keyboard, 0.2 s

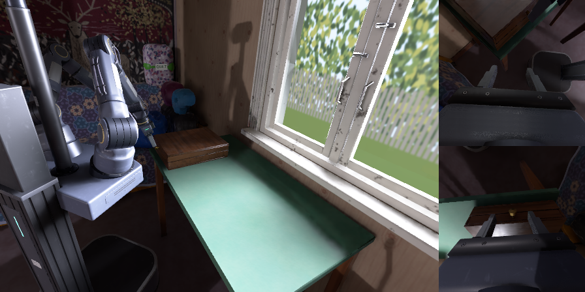R -344 549 1107, 25 96 14, -49 0 87, 70. L -489 534 1233, 54 82 -20, -34 0 -94, 64. Base. Camera 669, 3 45 89, 100 -6 0

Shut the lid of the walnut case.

R> a7 r14 s11 z2
